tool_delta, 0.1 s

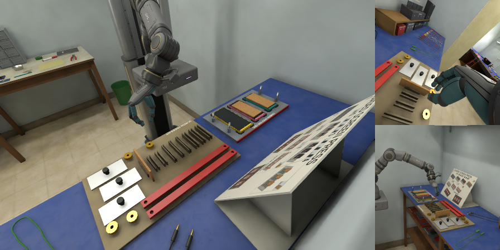R -156 329 423, 5 99 -16, -92 -2 -40, 15, tips 13 26 104, 20 53 105, 5 53 105. Base. Camera 1288, -6 64 76, 100 9 0

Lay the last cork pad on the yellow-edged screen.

R514502527484490481499t500501500i500500500 B500500500
